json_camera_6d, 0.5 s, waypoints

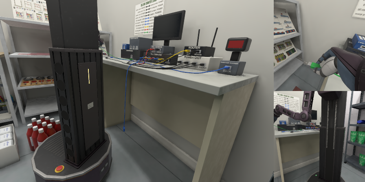R -402 -458 1289, -43 67 61, 69 -19 70, 3, tips 14 28 104, 15 50 106, 6 38 53, -9 35 47, -18 35 43. Base. Camera 939, 6 -95 -31
{"arm": {"position": [-0.402, -0.458, 1.289], "rotation": [-0.584, -0.721, 0.372, 0.686, -0.193, 0.701], "gripper": 0.003, "thumb": [0.014, 0.028, 0.104], "index": [0.015, 0.050, 0.106], "middle": [0.006, 0.038, 0.053], "ring": [-0.009, 0.035, 0.047], "little": [-0.018, 0.035, 0.043]}, "base": [0.000, 0.000, 0.000]}

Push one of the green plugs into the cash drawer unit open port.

{"arm": {"position": [-0.370, -0.459, 1.288], "rotation": [-0.478, -0.740, 0.473, 0.802, -0.149, 0.578], "gripper": 0.000, "thumb": [0.016, 0.043, 0.099], "index": [0.016, 0.035, 0.100], "middle": [0.006, 0.038, 0.052], "ring": [-0.009, 0.036, 0.047], "little": [-0.018, 0.035, 0.042]}, "base": [0.000, 0.000, 0.000]}
